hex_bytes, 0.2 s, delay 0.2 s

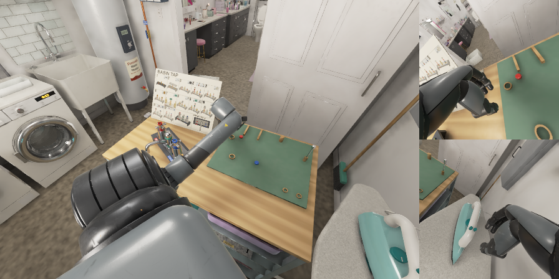R 525 437 9, 0 100 0, 69 0 73, 34, tips 17 21 123, 26 72 125, 6 72 125, -15 72 121. L 78 559 627, 0 100 -1, -13 -1 -99, 32, tips 17 -22 124, 26 -71 125, 6 -71 125, -13 -40 67. Base. Head 54 45. Camera 1546, 0 71 71, 100 0 0

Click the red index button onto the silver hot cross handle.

800800800800800800A3E8008008008008008008008008008008008009D177C88580D7F051EA9B800800800800800800800800800800800800800800800800800
